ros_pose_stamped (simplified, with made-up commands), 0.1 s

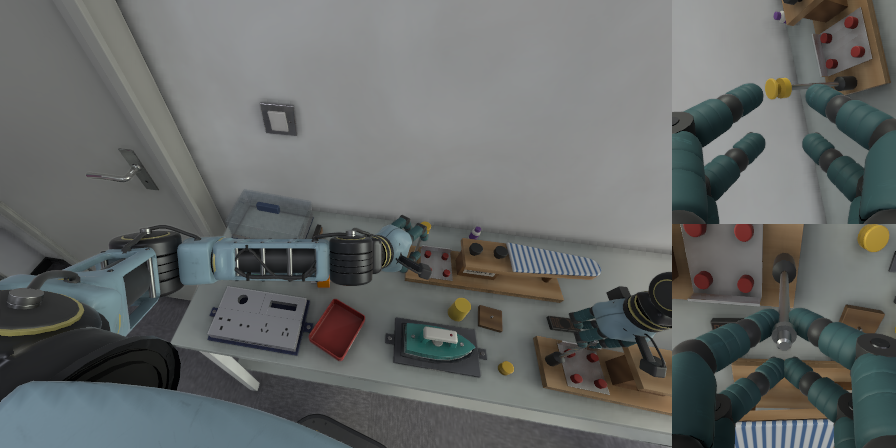R 499 -361 962, 8 2 -100, -28 96 0, 2, tips 18 -9 130, 19 10 130, -19 5 130, -19 -5 130. L 512 20 1055, 74 -36 -57, -59 7 -80, 25, tips 19 21 131, 19 -21 131, -19 -21 131, -19 21 131. Base. Head 23 52. Camera 124 28 1569, 57 24 -79, 39 -92 0
right_pose: {position: {x: 0.4991, y: -0.3613, z: 0.9616}, orientation: {x: -0.143, y: 0.989, z: 0.004, w: 0.040}}
right_gripper: {position: 0.0021}
right_thumb: {thumb_x: 0.0182, thumb_y: -0.0088, thumb_z: 0.1304}
right_index: {index_x: 0.0186, index_y: 0.0095, index_z: 0.1304}
right_middle: {middle_x: -0.0186, middle_y: 0.0055, middle_z: 0.1301}
right_ring: {ring_x: -0.0186, ring_y: -0.0055, ring_z: 0.1303}
left_pose: {position: {x: 0.5122, y: 0.0196, z: 1.0549}, orientation: {x: -0.542, y: 0.701, z: -0.416, w: 0.203}}
left_gripper: {position: 0.0252}
left_thumb: {thumb_x: 0.0186, thumb_y: 0.0208, thumb_z: 0.1313}
left_index: {index_x: 0.0186, index_y: -0.0206, index_z: 0.1312}
left_middle: {middle_x: -0.0186, middle_y: -0.0208, middle_z: 0.1310}
left_ring: {ring_x: -0.0186, ring_y: 0.0209, ring_z: 0.1310}
base: {forward: 0.0000, left: 0.0000, turn_left: 0.000}
head: {pan: 0.401, tilt: 0.902}

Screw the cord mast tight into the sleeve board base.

right_pose: {position: {x: 0.4985, y: -0.3716, z: 0.9616}, orientation: {x: 0.160, y: 0.986, z: -0.012, w: 0.039}}
right_gripper: {position: 0.0000}
right_thumb: {thumb_x: 0.0185, thumb_y: 0.0011, thumb_z: 0.1257}
right_index: {index_x: 0.0186, index_y: -0.0052, index_z: 0.1237}
right_middle: {middle_x: -0.0186, middle_y: -0.0080, middle_z: 0.1228}
right_ring: {ring_x: -0.0186, ring_y: 0.0084, ring_z: 0.1229}
left_pose: {position: {x: 0.5118, y: 0.0197, z: 1.0550}, orientation: {x: -0.542, y: 0.701, z: -0.417, w: 0.203}}
left_gripper: {position: 0.0256}
left_thumb: {thumb_x: 0.0189, thumb_y: 0.0212, thumb_z: 0.1314}
left_index: {index_x: 0.0186, index_y: -0.0205, index_z: 0.1312}
left_middle: {middle_x: -0.0186, middle_y: -0.0207, middle_z: 0.1310}
left_ring: {ring_x: -0.0186, ring_y: 0.0212, ring_z: 0.1314}
